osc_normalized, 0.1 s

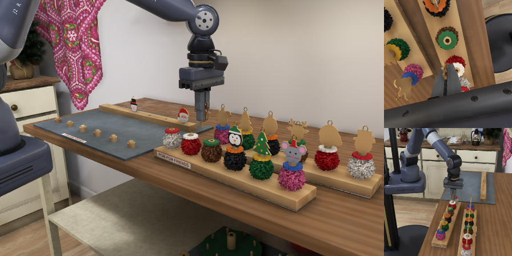R 337 -430 132, -1 1 -100, -94 33 1, 2. Base. Camera -411 -767 348, 86 42 -29, 43 -90 -3

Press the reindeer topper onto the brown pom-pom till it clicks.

[-0.028, -0.044, -0.022, 0.000, 0.000, 0.000, 1.00, 0.000, 0.000, 0.000]
